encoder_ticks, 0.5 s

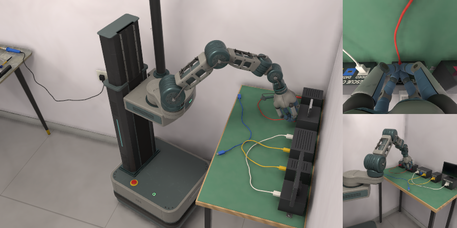R joints 31 -73 42 80 14 35 -26, 661 240 61, 41 10 -91, 46 84 30, 1, tips 0 -11 160, 13 0 159, 0 8 158, -9 0 159. Torso joints 520. Camera 1088 -1202 1401, -47 58 -67, 81 59 -6
2400,1212,2531,2960,2209,2443,1747,1,0,-11,160,13,0,159,0,8,158,-9,0,159,520

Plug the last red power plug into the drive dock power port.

2397,1216,2534,2955,2210,2441,1744,0,0,19,138,-30,0,125,0,-29,127,31,0,126,520
